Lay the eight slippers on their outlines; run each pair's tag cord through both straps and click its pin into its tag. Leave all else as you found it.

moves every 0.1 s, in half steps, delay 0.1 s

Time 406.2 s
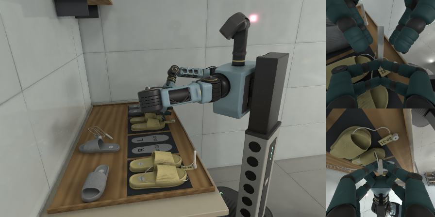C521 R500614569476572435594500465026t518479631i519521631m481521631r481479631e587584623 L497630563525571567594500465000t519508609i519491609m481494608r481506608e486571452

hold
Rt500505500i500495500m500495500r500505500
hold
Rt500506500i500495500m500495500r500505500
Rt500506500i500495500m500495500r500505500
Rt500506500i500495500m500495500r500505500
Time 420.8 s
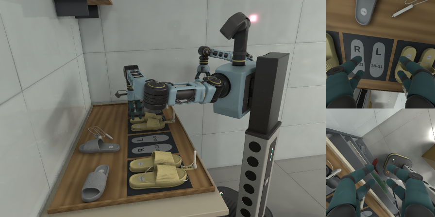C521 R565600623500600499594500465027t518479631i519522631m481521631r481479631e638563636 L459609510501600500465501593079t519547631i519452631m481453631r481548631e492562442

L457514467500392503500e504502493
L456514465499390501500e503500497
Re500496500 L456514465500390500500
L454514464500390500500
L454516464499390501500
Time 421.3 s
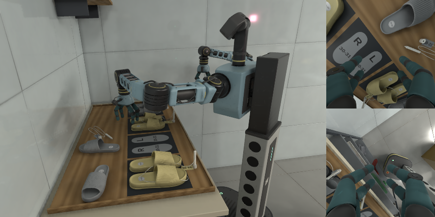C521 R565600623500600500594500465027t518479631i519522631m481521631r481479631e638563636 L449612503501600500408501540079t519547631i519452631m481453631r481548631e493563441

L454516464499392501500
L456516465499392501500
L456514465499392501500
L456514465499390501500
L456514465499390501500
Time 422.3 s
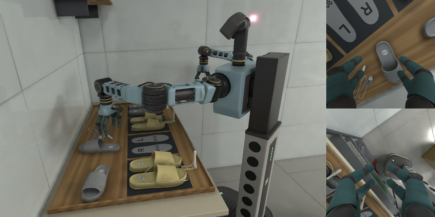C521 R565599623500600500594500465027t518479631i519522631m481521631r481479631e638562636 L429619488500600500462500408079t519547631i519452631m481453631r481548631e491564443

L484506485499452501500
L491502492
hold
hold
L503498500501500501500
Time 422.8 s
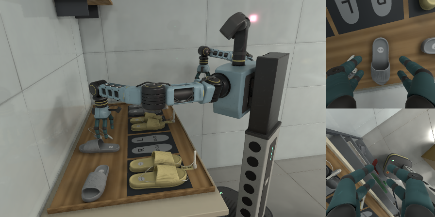C521 R565599623500600500594500465027t518479631i519522631m481521631r481479631e638562636 L425621485500600500495500400079t519547631i519452631m481453631r481548631e490564445

hold
hold
L500526500500500500500
L500558500500498500500e492506511
L500592500e492510514
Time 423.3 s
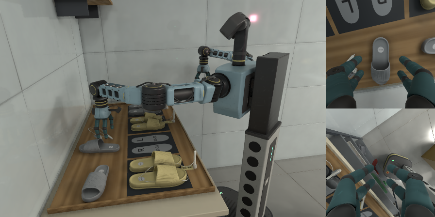C521 R565599623500600500594500465027t518479631i519522631m481521631r481479631e638562636 L425621485500600500495500400079t519547631i519452631m481453631r481548631e490564444

L500604500
L503594500
L503570500
L504540499
hold
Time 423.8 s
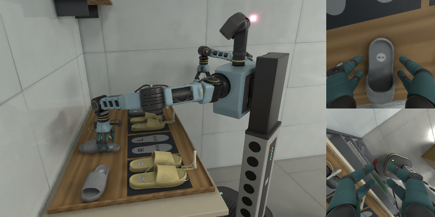C521 R565599623500600500594500465027t518479631i519522631m481521631r481479631e638563636 L425641486500600500496500400079t519547631i519452631m481453631r481548631e489567447

hold
hold
hold
Lt500489500i500512500m500513500r500488500
hold
Lt500489500i500512500m500512500r500488500
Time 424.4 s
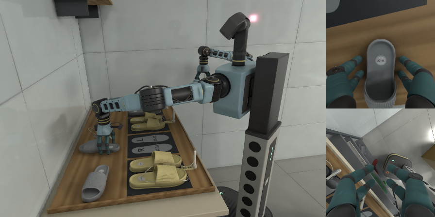C521 R565599623500600500594500465027t518479631i519522631m481521631r481479631e638563636 L425643486500600500496500400078t519547631i519453631m481453631r481547631e489568447

Lt500488500i500512500m500512500r500488500
Lt500495500i500512500m500499500r500501500
Lt500499500i500503500m500504500r500497500
Lt500494498i500511498m500513498r500489498
Lt500488497i500517496m500521496r500480496
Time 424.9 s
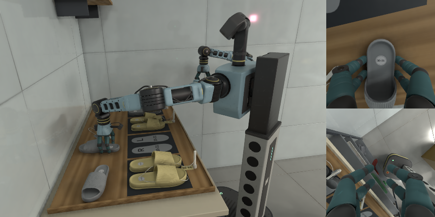C521 R565599623500600500594500465027t518479631i519522631m481521631r481479631e638563636 L425643486500600500496500400055t519536632i519465632m481462631r481539631e489568447

Lt500486497i500520495m500523496r500477496
Lm500522496
Li500520496
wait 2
L503470500
L503438500500502500500
L511398500500516500500
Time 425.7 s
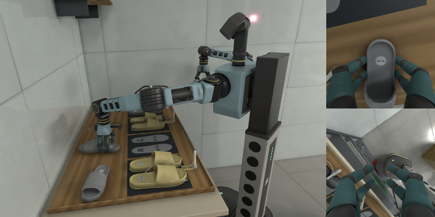C521 R565600623500600500594500465027t518479631i519522631m481521631r481479631e638563636 L425642486500600500496500400052t519535631i519466631m481463631r481537631e489567447

L521378498500536500500
L537394500500564500500
L551428499499588501500
L561464498499604501500
L564486498499610499500
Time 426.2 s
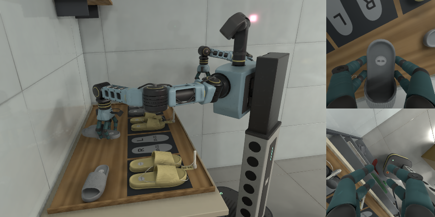C521 R565599623500600500594500465027t518479631i519522631m481521631r481479631e638563636 L430622485500600501466500406052t519535631i519466631m481463631r481537631e493565441

L564496498499614499500
L564500498499614499500
L564498498500614500500
L564498498500612500500
L564498498500612500500
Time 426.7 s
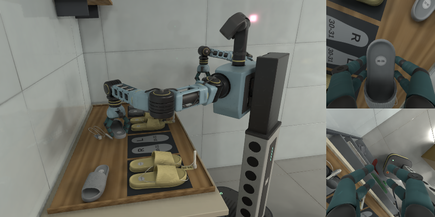C521 R565599623500600500594500465027t518479631i519522631m481521631r481479631e638563636 L442620485499600500408499460052t519535631i519466631m481463631r481537631e499568433

L564498498499612499500
L564500498499612499500
L564498498500612497500e529516476
L564498498501612499500e531518477
L564498498501612499500e531518477
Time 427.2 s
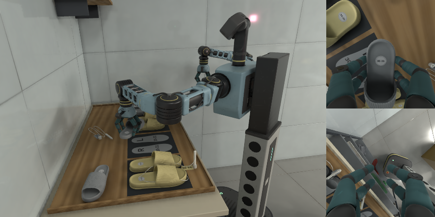C521 R565600623500600500594500465027t518479631i519522631m481521631r481479631e638563636 L455620485499600500408500540052t519535631i519466631m481463631r481537631e505570426

L564504498500612500500e531514477
L562516496499608499500e529518481
L555552498499594499500
L542584499501576499500
L528600500501548499500
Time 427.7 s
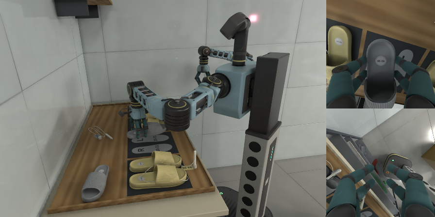C521 R565599623500600500594500465027t518479631i519522631m481521631r481479631e638562636 L468623484500600500463500593052t519535631i519466631m481463631r481537631e512574422

L514592500
L507570498
L503550497
L503528497
L501512499
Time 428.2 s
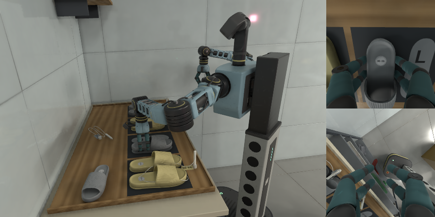C521 R565600623500600500594500465027t518479631i519522631m481521631r481479631e638562636 L471641484500600500484500599052t519535631i519466631m481463631r481537631e513574421

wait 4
Lt500494500i500510499m500511499r500489499
Lt500501500i500499500m500500499r500499500
Lt500502500i500498500m500498500r500502500
Lt500504500i500496500m500496500r500504500
Lt500507500i500492500m500493500r500507500
Lt500507500i500492500r500507500
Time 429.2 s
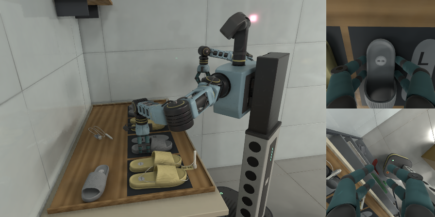C521 R565600623500600500594500465027t518479631i519522631m481521631r481479631e638562636 L471643484500600500483500599057t519537631i519464631m481461631r481539631e513574421

Lt500504500i500495500m500497500r500503500
hold
Lm500501500r500499500
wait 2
R503500500 L503474500
R506500500 L503446500
L503412500e507504496
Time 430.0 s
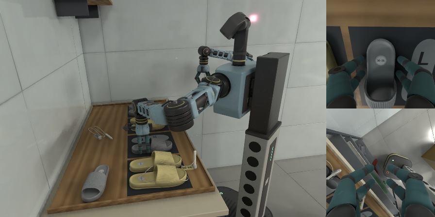C521 R565600623500600500594500465027t518479631i519522631m481521631r481479631e638562636 L471642484500600500483500599070t519543631i519457631m481456631r481544631e513574421

R506498500501500501500 L503392500e503508500
R503498500 L500396500
L501418499
L501450499
hold
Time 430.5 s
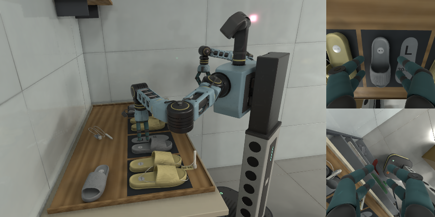C521 R565599623500600500594501465027t518479631i519522631m481521631r481479631e639562636 L471623484500600501483499599070t519543631i519457631m481456631r481544631e514575420

hold
hold
hold
B501499499
B508495492
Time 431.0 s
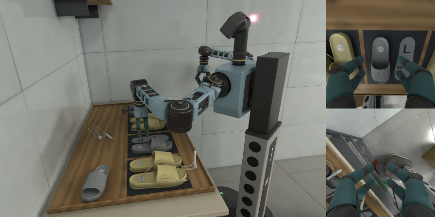C521 R565599623500600500594501465027t518479631i519522631m481521631r481479631e639562636 L471620484500600500483500599070t519543631i519457631m481456631r481544631e513575421

B519486480
B531476467
B539469458
L502498513 B542468456
B538471460
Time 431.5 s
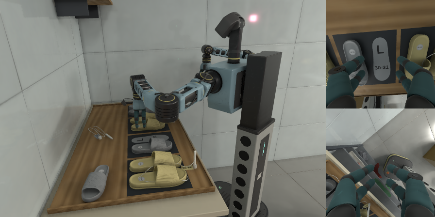C521 R574600644500600500589501455027t518479631i519522631m481521631r481479631e647562646 L466620515500600500494500600070t519543631i519457631m481456631r481544631e503574443

B528479470
B515489483
hold
hold
hold
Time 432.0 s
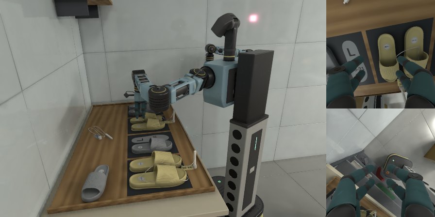C521 R581599658499600500586501449027t518479631i519522631m481521631r481479631e656562657 L464620538500600500501500600070t519543631i519457631m481456631r481544631e494575468

hold
hold
hold
hold
hold
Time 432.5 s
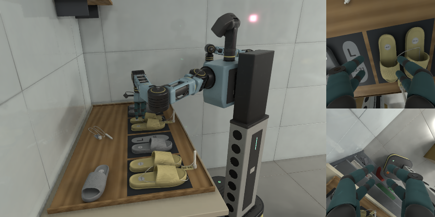C521 R581600658500600500586500449027t518479631i519522631m481521631r481479631e655562657 L463620538500600500501500600070t519543631i519457631m481456631r481544631e493575468

hold
hold
L501498496500498500500t500501500i500499500
L494498472499488501500t500504500i500495500m500496500r500504500
L485498444497476503500
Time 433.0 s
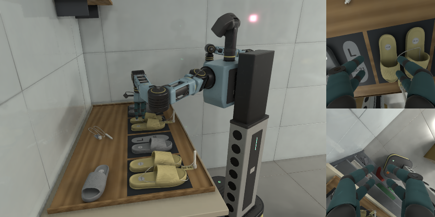C521 R581599658500600500586501449027t518479631i519522631m481521631r481479631e655562657 L463620538500600500501500600070t519543631i519457631m481456631r481544631e494575468

L473500404496460504500
L464500373494446506500
L457500352494436506500e579510451
L456500342493432507500e572490458
L454500338490430507500e566486464
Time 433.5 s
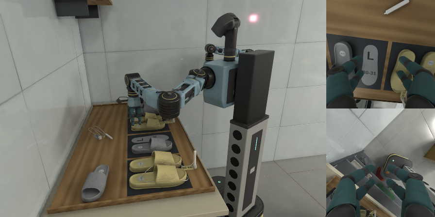C521 R581599657500600500586501449027t518479631i519522631m481521631r481479631e655562657 L456620515498600498468501595078t519547631i519453631m481453631r481547631e505578460

L454498338490430507500e552472472
L453498339490430507500e542478480
L451498338490430507500
L453498339490430507500
L453498339490430507500e501492499
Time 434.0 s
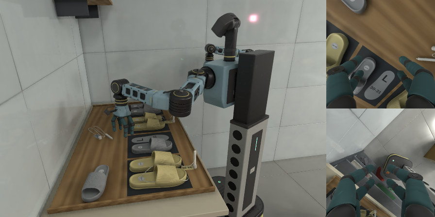C521 R581599657500600500586501449027t518479631i519522631m481521631r481479631e655562657 L446620481497600491426504567078t519547631i519453631m481453631r481547631e516575454

L453498339492430509500e492496503
L453498339492430509500e482496507
L454498344489432509500e465490513
L456498351490436507500e455490520
L465498379490446507500
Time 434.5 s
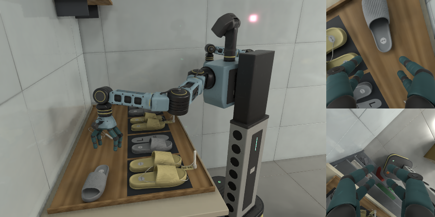C521 R581599657500600500586501449027t518479631i519522631m481521631r481479631e655562657 L436620448499599485403502522078t519547631i519453631m481453631r481547631e513573455

L475500408492460506500
L485498446493476504500
L494498475
hold
L501498499
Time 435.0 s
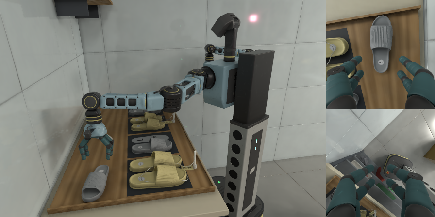C521 R581599657500600500586501449027t518479631i519522631m481521631r481479631e655562657 L431620433500598481400500499078t519547631i519453631m481453631r481547631e506571458

hold
L500498500500500500500
hold
L503498500
L503508500
L501526499
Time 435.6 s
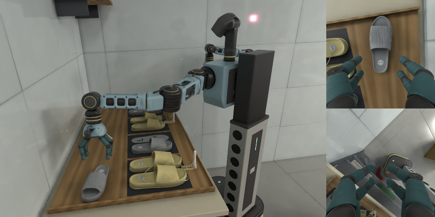C521 R581599657500600500586501449027t518479631i519522631m481521631r481479631e655562657 L431620433500598481400500499078t519547631i519453631m481453631r481547631e506571458

L500550497
L500574497501502501500
L501586499e497524503
L503582500e496526504
L503568500
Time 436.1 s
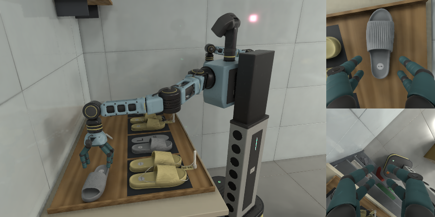C521 R581599657500600500586501449027t518479631i519522631m481521631r481479631e655562657 L430632433500598481400500500078t519547631i519453631m481453631r481547631e505573459

L503550500
L503532500
L503516500
hold
hold
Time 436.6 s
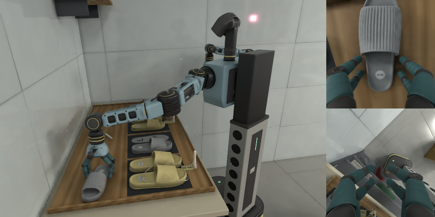C521 R581599657500600500586501449027t518479631i519522631m481521631r481479631e655562657 L431642433500598481400500500078t519547631i519453631m481453631r481547631e504576460

hold
Lt500493500i500506500m500507500r500494500
Lt500487500i500512500m500513500r500488500
Lt500487500r500488500
Lt500488500i500512500m500512500r500488500
Lt500501500i500499500m500512500r500488500
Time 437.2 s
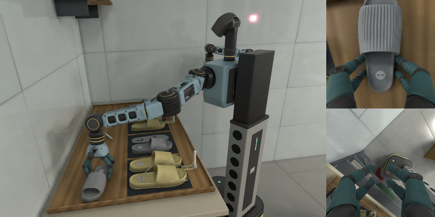C521 R581599657500600500586501449027t518479631i519522631m481521631r481479631e655562657 L430643433500598481400500500061t519537631i519460631m481462631r481540631e504576460

Lm500500501r500488500
Lt500497500i500503500m500503500r500498500
Lt500490499i500512499m500510498r500491498
Lt500486498i500521497m500520496r500482496
Lt500485497i500523496m500523495r500478495
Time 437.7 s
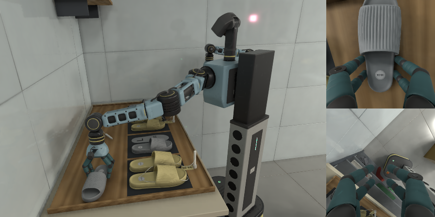C521 R581599657500600500586501449027t518479631i519522631m481521631r481479631e655562657 L430642433500598481400500500061t519536631i519459631m481464631r481534631e504576460

hold
hold
L503472500t500487498
L503444500500498500500
L506404508500494500500
L514382522500484500500e517478488
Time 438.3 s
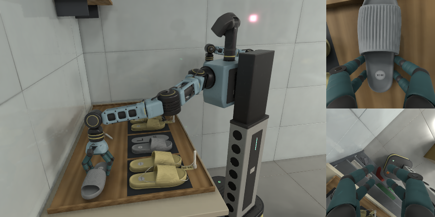C521 R580599657500600501586500449027t518479631i519522631m481521631r481479631e655562657 L430637433500598481400500500059t519535631i519460631m481465631r481533631e505575459

L530392560500462500500e527484484
L548422597499438499500e529498484
L560456625499420499500e529490484
L565480636499410499500e528474485
L570492643501406499500e521460487
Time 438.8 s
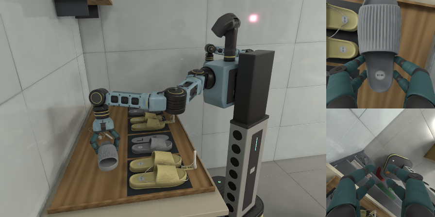C521 R581599657500600500586500449027t518479631i519522631m481521631r481479631e655562657 L438620449506598482407499464059t519535631i519460631m481465631r481533631e510572456

Re500498500 L573498646503404497500e514452494
L573500646503404497500
L574500645503404497500
L573500646503404497500
L573500643503404497500
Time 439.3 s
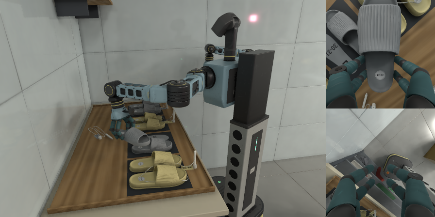C521 R581599657500600500586500449027t518479631i519522631m481521631r481479631e655562657 L452620479515598489450498413059t519535631i519460631m481465631r481533631e514565454

L573508643504406499500e490512504
L568522636504410499500
L555556607504430499500
L538590573503452497500
L522598538503474497500
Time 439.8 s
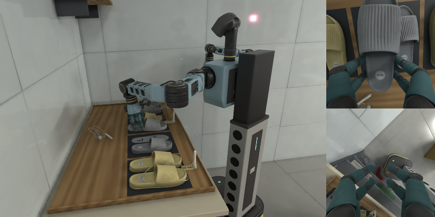C521 R581599657500600500586501449027t518479631i519522631m481521631r481479631e655562657 L464624505518598500505499400059t519535631i519460631m481465631r481533631e512566455

L512588517e483508506
L507566504
L506546500
L503526500
hold
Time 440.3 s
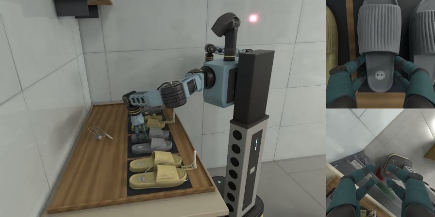C521 R581599657500600500586501449027t518479631i519522631m481521631r481479631e655562657 L467641510519598503517500401059t519535631i519460631m481465631r481533631e509567456

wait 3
Lt500493499i500511499m500511498r500490498
Lt500499500i500499500m500499500r500499500
Lt500502500i500498500m500498500r500502500
Lt500504500i500496500m500496500r500504500
Lt500507500i500494500m500493500r500510500
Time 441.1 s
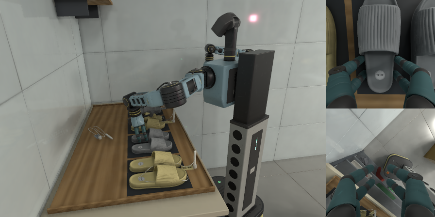C521 R581599657500600500586501449027t518479631i519522631m481521631r481479631e655562657 L467642510519598503517500401063t519537631i519458631m481463631r481535631e509567457

Lt500507500i500494500
Lt500504500i500499500m500496500
Li500503500r500502500
hold
hold
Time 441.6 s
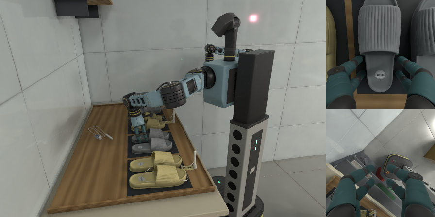C521 R581599657500600500586501449027t518479631i519522631m481521631r481479631e655562657 L467642510519598503517500401072t519544631i519455631m481457631r481543631e509567457

L503472500i500501500
L503442500
L503406500
L503386500e514502494
L501390499
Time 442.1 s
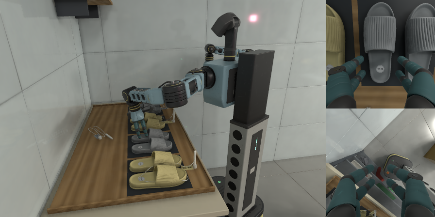C521 R581599657500600500586501449027t518479631i519522631m481521631r481479631e655562657 L467632510519598503517500401071t519544631i519456631m481457631r481543631e511566456

L503412497
L503446497
hold
hold
hold
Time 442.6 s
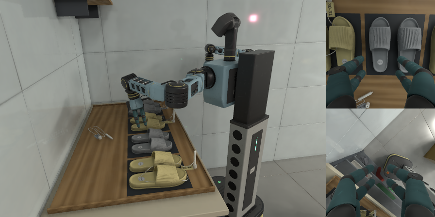C521 R581599657500600500586501449027t518479631i519522631m481521631r481479631e655562657 L467618510519598503517500401071t519544631i519456631m481457631r481543631e512566455

L503498500
hold
Lt500501500i500499500m500498500r500501500
Lt500507501i500493501m500493501r500507501
Lt500515501i500485501m500485501r500515501
Lt500518501i500480500m500480500r500520500
Lt500516499i500483499m500483499r500517499
Lt500509499
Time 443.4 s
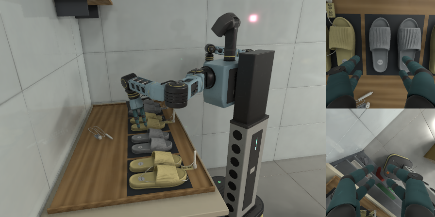C521 R581599657500600500586501449027t518479631i519522631m481521631r481479631e655562657 L467618510519598503517500401097t519557632i519444632m481444632r481555632e512566455

hold
hold
hold
L493500502501516501500t500488500i500512500m500512500r500488500
L483500500506536503500
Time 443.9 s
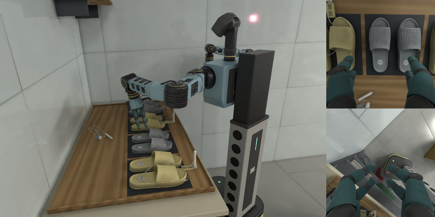C521 R581599657500600500586501449027t518479631i519522631m481521631r481479631e655562657 L467618510519598503516500401112t519566631i519434631m481434631r481566631e512566455

L470500502509562503500t500489500i500511500m500512500r500489500
L459500502511582506500t500489500i500510500m500511500r500489500e468508516
L452500503514596505500t500488498i500511500m500511499r500489499e462510519
L448500505514602505500t500489494i500511497m500511495r500489496e462508522
L448500505514604505500t500487486i500511491m500512488r500489489e462502522
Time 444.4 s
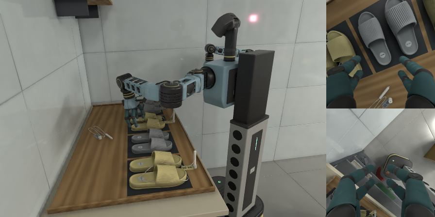C521 R581599657500600500586501449027t518479631i519522631m481521631r481479631e655562657 L459618510518598501466507406077t519545630i519452631m481453631r481547631e507567458

L448500505514606505500t500485483i500514485m500517482r500483482e465502522
L449498503516606507500t500487486i500515483m500514484r500485484e468502522
L449498503513606507500t500490490i500512486m500511488r500489487e471502522
L452500503513606507500t500491495i500509490m500509493r500492492
L452500503513608507500t500491497i500508494m500508496r500492495
